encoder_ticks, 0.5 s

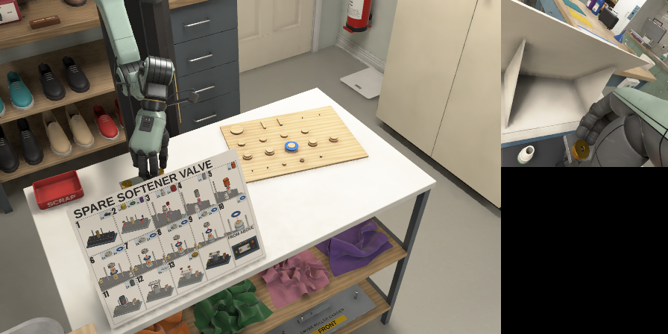R joints -39 28 99 -24 -98 34, 608 340 154, -1 1 -100, 100 -8 -1, 34, tips 19 29 149, 31 83 150, 8 82 150, -14 48 79. Torso joints 631. Base. Camera 1536 791 1042, -73 -16 -66, -20 98 -1
1605,2372,3176,1776,930,2433,34,19,29,149,31,83,150,8,82,150,-14,48,79,631,0,0,2048

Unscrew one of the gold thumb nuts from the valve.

1550,2457,3021,1598,794,2777,17,20,37,149,31,72,150,8,75,150,-14,48,79,631,0,0,2048
